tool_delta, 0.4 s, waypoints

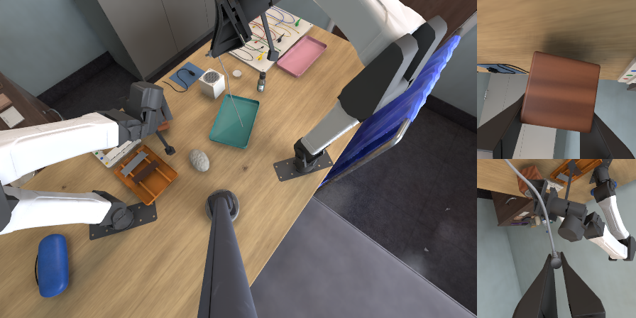R -53 323 410, -86 43 -27, 27 -7 -96, 13. L -287 553 392, -33 54 77, -93 -4 -37, 70. Camera 1471, 0 92 39, 100 0 0

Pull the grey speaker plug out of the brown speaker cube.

R500500500500500500490 L511496513501497497490
